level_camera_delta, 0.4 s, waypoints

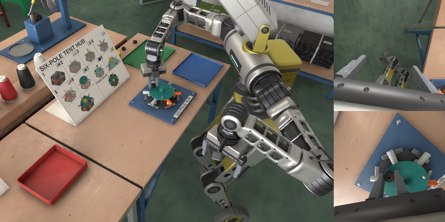R -31 925 1088, 0 100 0, 95 0 31, 24. L 197 757 525, 0 100 0, -73 0 68, 110. Base. Camera 997, 3 71 70, 100 -4 0

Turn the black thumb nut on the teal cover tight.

R500500500500485500515 L500500500 B500500500
